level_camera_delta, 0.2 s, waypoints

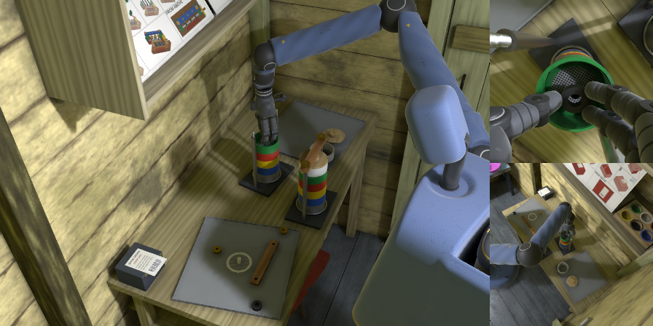R 13 1217 1586, 0 100 0, 30 0 -95, 24, tips 0 -22 176, 15 25 178, -15 24 178. Base. Camera 1432, -3 65 76, 100 5 0

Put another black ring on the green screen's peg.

R501508500500499500485t500504499i500496499m500495499 B500501500
